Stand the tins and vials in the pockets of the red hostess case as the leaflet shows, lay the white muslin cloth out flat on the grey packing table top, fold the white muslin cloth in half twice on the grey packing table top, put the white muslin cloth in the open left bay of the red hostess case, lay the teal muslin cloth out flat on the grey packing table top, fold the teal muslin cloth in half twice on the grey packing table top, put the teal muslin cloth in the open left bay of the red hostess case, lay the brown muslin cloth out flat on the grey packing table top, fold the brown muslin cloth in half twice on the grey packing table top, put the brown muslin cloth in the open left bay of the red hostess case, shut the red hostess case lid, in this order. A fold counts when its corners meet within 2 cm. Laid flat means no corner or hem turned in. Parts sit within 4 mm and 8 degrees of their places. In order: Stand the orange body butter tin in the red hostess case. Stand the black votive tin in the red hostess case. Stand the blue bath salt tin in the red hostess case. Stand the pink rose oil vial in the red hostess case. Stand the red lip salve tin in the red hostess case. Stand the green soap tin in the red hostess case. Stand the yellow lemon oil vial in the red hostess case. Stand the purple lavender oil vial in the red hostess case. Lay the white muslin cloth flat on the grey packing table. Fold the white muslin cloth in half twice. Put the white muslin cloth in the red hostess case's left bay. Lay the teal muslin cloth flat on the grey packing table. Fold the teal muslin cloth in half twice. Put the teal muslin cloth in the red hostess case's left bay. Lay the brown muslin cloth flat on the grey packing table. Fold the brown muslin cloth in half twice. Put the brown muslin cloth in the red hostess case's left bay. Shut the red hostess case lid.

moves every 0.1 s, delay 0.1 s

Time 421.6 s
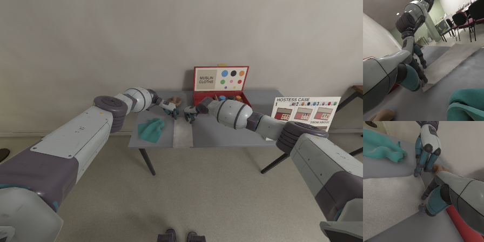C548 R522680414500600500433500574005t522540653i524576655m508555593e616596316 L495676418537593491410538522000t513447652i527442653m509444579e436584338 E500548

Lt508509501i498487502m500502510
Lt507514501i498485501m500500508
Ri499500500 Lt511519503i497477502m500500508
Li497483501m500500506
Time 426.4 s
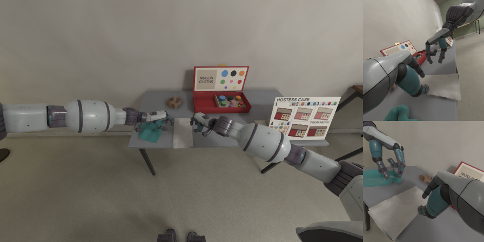C548 R527659380468593520465469588015t521533653i523583655m508555593e645605280 L486656378547588503425541448015t522467654i523417655m509446593e366560307 E500548

R501503478505505505500 L499502478499487496500
R501502481505504504500 L500501481500488496500
R500503483504504504500 L500504483501489496500
R500503485504504504500 L500504485501490496500
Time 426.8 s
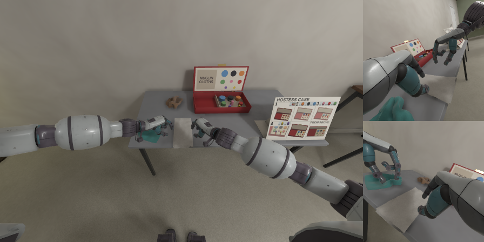C548 R527659371464589528473461588015t521533653i523583655m508555593e647613267 L486656370550586511438544435015t522467654i523417655m509446593e358572293 E500548

R499504485505503504500 L500504486502490496500
R499504485505503504500 L501503487502490497500e496537465
R500505485504503504500 L501504486502490496500e499534468
R500505485505503504500 L502504487503490496500e501534467
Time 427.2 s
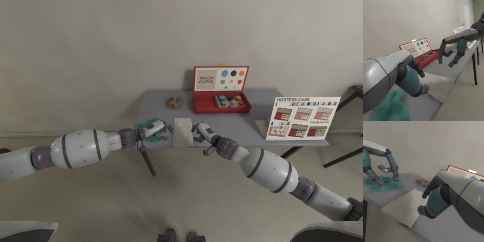C548 R527660365460584536480454586015t521533653i523583655m508555593e646620255 L487657364551583520450548428015t522467654i523417655m509446593e354587278 E500548

R499506484505504504500 L503506486504490496500e504537465
R499507483505504504500 L504506485504489495500
R499508482506504504500 L504507484504488495500
R498509482506504505500e480523457 L503508485504488495500
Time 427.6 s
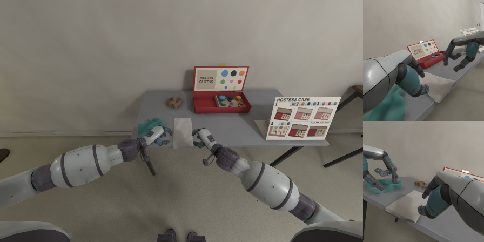C548 R527662359457580542486448584015t521533653i523583655m508555593e642628241 L488659359553580530463553424015t522467654i523417655m509446593e355601264 E500548

R498511482506504505500 L505510484504488495500
R498512482507504505500 L506512484504487495500
R497516481506504505500 L507513484504487495500
R496520483506504504500 L507515484505487495500
